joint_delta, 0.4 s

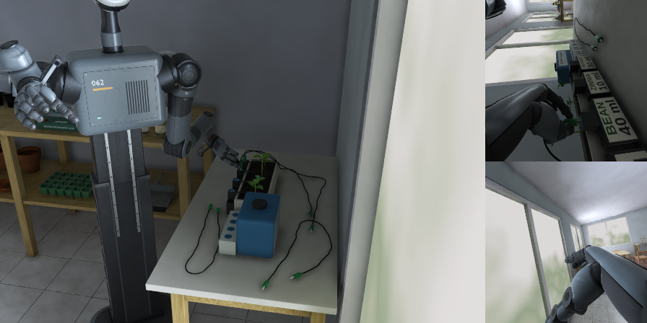R joints -52 100 76 139 -136 46 -56, 505 -208 636, 72 51 -47, 69 -58 44, 96, tips 17 -13 122, 29 106 123, 6 107 125, -18 107 121. L joints -6 -9 139 91 81 -115 -158, -89 494 123, 40 76 -52, -92 34 -21, 0, tips 16 -35 123, 24 -58 125, 6 -45 63, -14 -43 56. Torso joints 848. Base. Camera 1576 -242 997, -82 37 -43, 41 91 1

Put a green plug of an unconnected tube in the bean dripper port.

R501501501500501502500500 L497503496490495504493500t505483494i499518492m500500500r500500500 B500500500
